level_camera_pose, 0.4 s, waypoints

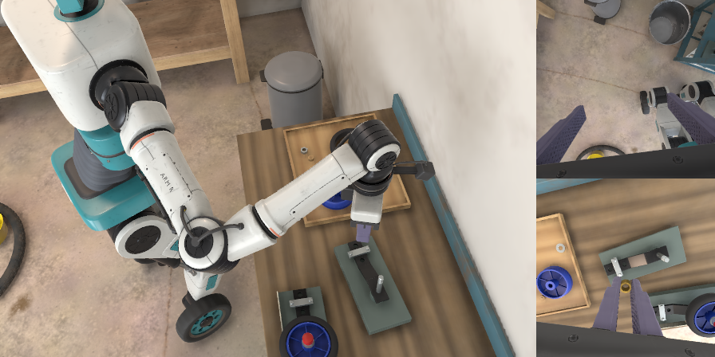R 100 832 481, 0 100 1, -21 1 -98, 16. L -410 741 1259, 0 100 0, 57 0 -82, 128. Base. Camera 994, -8 80 60, 99 10 0
R525708370500600501479501402016 L397685565500600500557500418128 B500500500

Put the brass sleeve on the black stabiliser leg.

R532707352500600500465500406010
